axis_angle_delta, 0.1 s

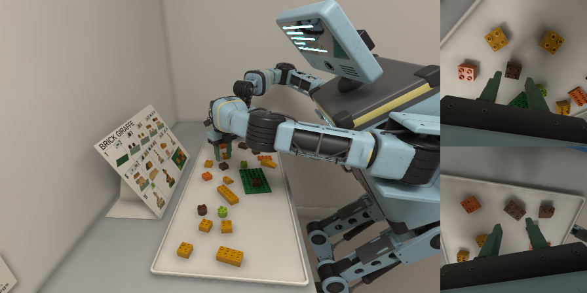R 478 -281 95, 1 0 -100, -93 -37 0, 44. L 553 -85 64, -1 -1 -100, -78 -63 2, 44. Base. Camera 441 766 531, 13 -89 -44, -99 -12 -5

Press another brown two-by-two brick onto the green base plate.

right position: 0.0 0.0 0.0
left position: 0.1 0.0 -0.3; rotation: -0.51 -0.85 0.17 0.5
base: 0.0 0.0 0.0
